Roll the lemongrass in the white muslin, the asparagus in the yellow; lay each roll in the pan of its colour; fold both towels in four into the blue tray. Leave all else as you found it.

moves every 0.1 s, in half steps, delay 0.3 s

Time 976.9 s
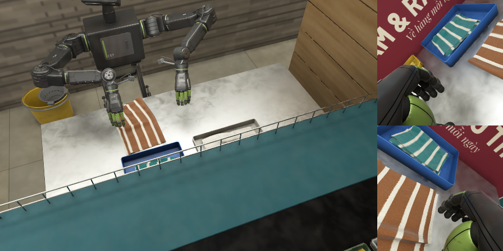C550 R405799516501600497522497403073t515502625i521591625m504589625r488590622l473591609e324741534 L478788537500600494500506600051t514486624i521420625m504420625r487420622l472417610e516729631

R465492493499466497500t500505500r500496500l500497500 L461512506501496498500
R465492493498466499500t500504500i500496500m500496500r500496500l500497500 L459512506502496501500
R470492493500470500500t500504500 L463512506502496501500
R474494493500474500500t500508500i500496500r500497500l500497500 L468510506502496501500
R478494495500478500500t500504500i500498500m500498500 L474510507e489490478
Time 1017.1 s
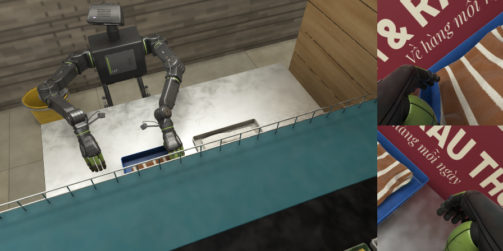C550 R390795450510598482547479414063t515508624i522586625m504585625r487586622l472588609e322767534 L469813461511594468470534589096t515512623i521394624m504394625r488393622l472397603e473767574

R499492515 L492486525
R500492513 L495470518
R501492512 L497460510
R502494510 L500454504
R501494512m500501500 L499454506t500498500i500501500m500501500r500501500l500499500
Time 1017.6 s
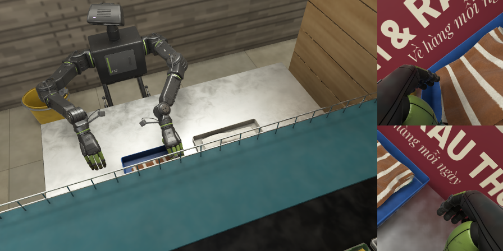C550 R390794452510598482547479414063t515508624i522586625m504585625r487586622l472588609e320766535 L468810466511594467470534589096t515512623i521394624m504394625r488393622l472397603e477762577

R501490521 L499456511502500501500t500499500
R502486530t500499500l500501500 L498458517502502501500t500498501i500502501r500502500l500501500
R500486530502498501500 L495464527504504502500m500502500
R500490525 L493468535505504503500t500497501i500503501m500504500r500503500l500502501
R502492517 L494472537506504501500l500503502
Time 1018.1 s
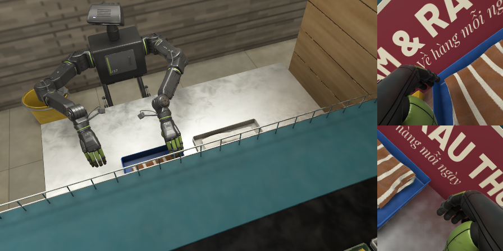C550 R390793455510598482547479414063t515508624i522586625m504586625r487586622l472588609e319766535 L467799467511594468470533589096t515511623i521395624m504394625r488394622l472397603e477758579

R502494510i499501500m500501500r500501500 L492474537508504502500t500497500i500503500m500504500r500503500l500502502e512474520
R500494509 L492472537507504504500t500493502i500503501m500501501
R500494509i500501500 L492474537508504502500t500497500i500503500m500503500r500504500
R502496510500498500500 L492474537506504501500t500491502i500504501l500501501
R502496513t500498500i500502500m500501500r500502500l500501500 L492472537505504503500t500499499i500502499m500503499r500504500l500502501
